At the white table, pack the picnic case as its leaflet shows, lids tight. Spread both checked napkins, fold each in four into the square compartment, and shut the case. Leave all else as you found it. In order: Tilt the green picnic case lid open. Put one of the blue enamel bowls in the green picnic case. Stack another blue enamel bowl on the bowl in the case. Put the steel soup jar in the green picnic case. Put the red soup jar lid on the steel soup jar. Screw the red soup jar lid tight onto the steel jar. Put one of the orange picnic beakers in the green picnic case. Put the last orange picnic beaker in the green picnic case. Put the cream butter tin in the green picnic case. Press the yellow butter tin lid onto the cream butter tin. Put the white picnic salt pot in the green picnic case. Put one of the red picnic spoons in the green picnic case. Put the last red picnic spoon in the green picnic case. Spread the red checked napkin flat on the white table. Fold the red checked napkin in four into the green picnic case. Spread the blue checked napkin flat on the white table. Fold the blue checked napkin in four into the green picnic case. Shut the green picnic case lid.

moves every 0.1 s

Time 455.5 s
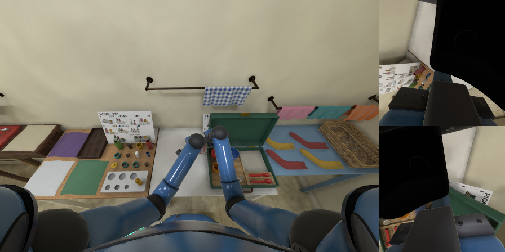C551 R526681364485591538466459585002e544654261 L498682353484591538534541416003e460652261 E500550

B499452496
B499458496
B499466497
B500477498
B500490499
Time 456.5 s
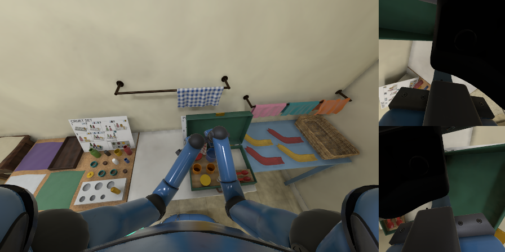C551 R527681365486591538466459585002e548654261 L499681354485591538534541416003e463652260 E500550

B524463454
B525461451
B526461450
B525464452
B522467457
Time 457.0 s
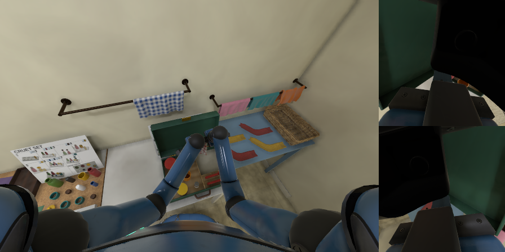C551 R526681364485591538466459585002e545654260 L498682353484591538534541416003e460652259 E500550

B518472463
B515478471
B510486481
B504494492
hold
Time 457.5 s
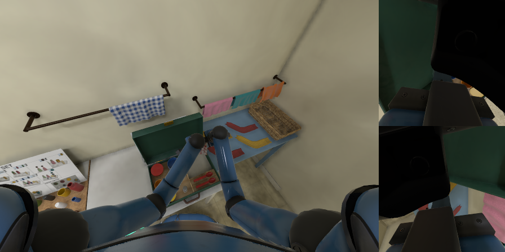C551 R525682364484591538466459585002e546654260 L497682353484591538534541415003e461652261 E500550

hold
hold
hold
hold
hold
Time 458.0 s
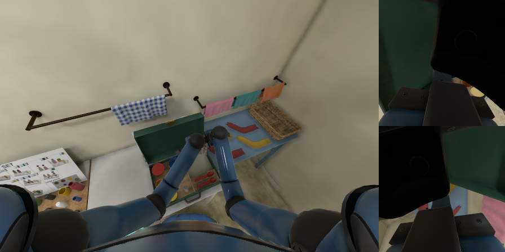C551 R526681365485591538466459585002e548654261 L498682354484591538534541416003e463652262 E500550

hold
hold
hold
R499499497 L498499497
L499500498
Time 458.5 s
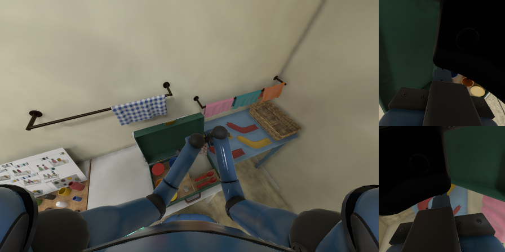C551 R526681365485591538466459585002e549654261 L498681354484591538534541416003e464652262 E500550

L501501499
hold
hold
hold
hold
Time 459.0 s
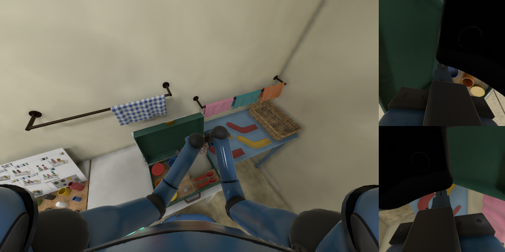C551 R526681364485591538466459585002e548654261 L497681354484591538534541416003e463652262 E500550

hold
hold
hold
hold
R499504500 L500503499
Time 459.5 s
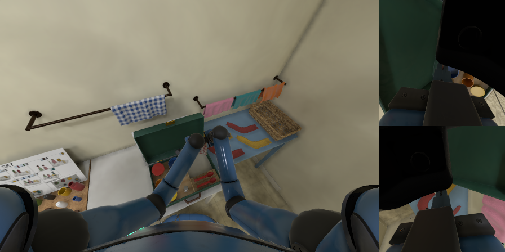C551 R526681364485591538466459585002e548654261 L497681354484591538534541416003e463652262 E500550

R497507502501499501500 L498506501501500500500
R494513505502498502500 L496511504502499500500
R493519508503498502500 L495515506503499500500
R493521510503498502500 L495517507504499500500
R493521510503497503500 L495518507504499500500
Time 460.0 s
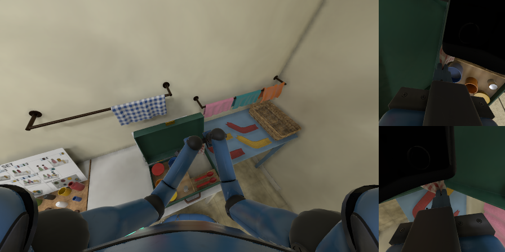C551 R523690370480589541464455582002e548654261 L495689358484589542536545418003e462653261 E500550

R494521510503497503500 L496519506504499500500
R494522509503497503500 L496519506504499500500
R494522509504496502500 L496519505504497500500
R494522508504495502500 L497519504504496501500
R495522509504494503500 L497519504504496501500
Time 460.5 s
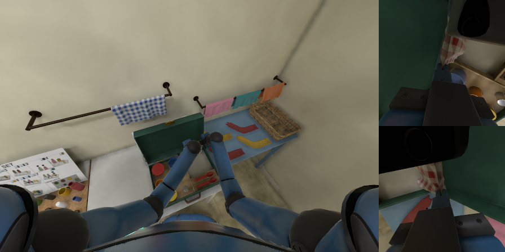C551 R520701375473586544461449577002e548654263 L493698361481586547539550423003e460653260 E500550

R495522509503494503500 L498519504504496501500
R494519510504494503500 L497519505505495502500
R494514512505494503500 L497517505505495502500
R494509512504494502500 L498514504504495501500
R495506510503495502500 L499511504503496501500
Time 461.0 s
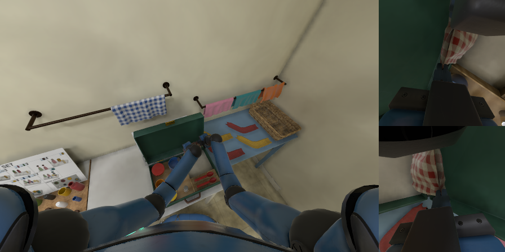C551 R516712382463581545455442568002e548652269 L491709365474582552545558432003e462653261 E500550

R497500509504497502500 L499507502502498501500
R498495507504498501500 L500504500501499500500
L500502499501499500500
hold
hold
hold
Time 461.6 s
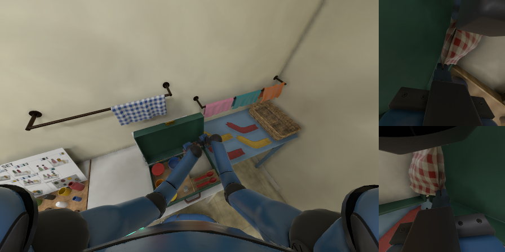C551 R516714383461581544454441567002e548650272 L491710367472581552546559434003e463652263 E500550

hold
hold
R499487505
R499487506 L501500498
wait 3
R500489501503500500500 L501501495500500500500
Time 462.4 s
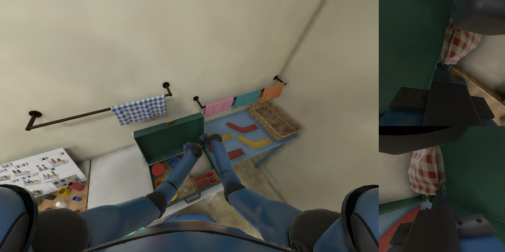C551 R516714384461581544454441567002e548650272 L491710367472581552546559434003e463652263 E500550

R502492496502501500500 L502502492
R504496490501501500500 L505503487499501499500
R506498484500502499500 L506504482498502499500
R508500480499503498500 L507505480498503499500
R508502479499503498500 L508506479498503499500
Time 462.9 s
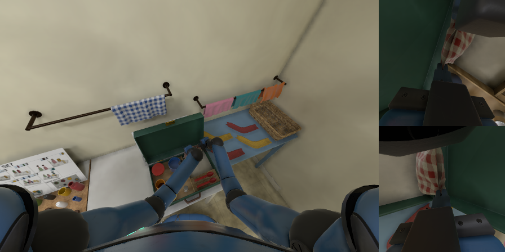C551 R519716376464583543455445570002e549653265 L494712360475582551545556431003e461654259 E500550

R509503479499503498500 L508507479497503499500
R509503478498504498500 L507506479496503498500
R508504477497504498500 L507507479496504498500
R508506477497504497500 L508509480496504499500
R508508478497504497500 L507511481496503499500
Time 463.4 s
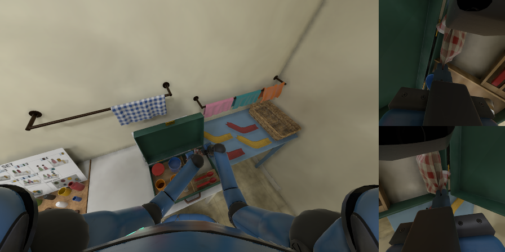C551 R524718364471586542458449575002e551656254 L498716349481586546542550424003e459655253 E500550

R508509478497504497500 L507512482496503499500
R507512479497503498500 L506513483496503499500
R507514482497503498500 L505514484497503499500
R506513485497503498500 L505513487497502499500
R504511487498502498500 L504511490497502499500
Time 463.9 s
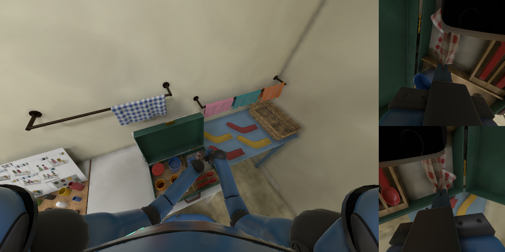C551 R528724355477590538461456581002e551657247 L501723341484590541539544419003e458656251 E500550

R502507491498502499500 L503507493
R501505494 L501505495
hold
hold
hold
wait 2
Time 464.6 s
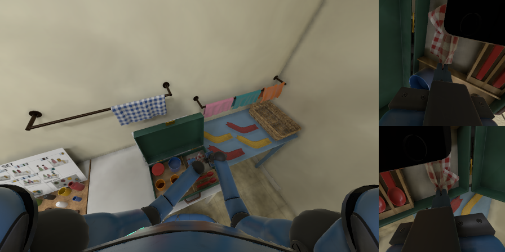C551 R529726352479591537462458582002e551657246 L501725340485590540538543418003e458656251 E500550

hold
R500501497
hold
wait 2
R499497499 L500497499
R498491501 L500492500
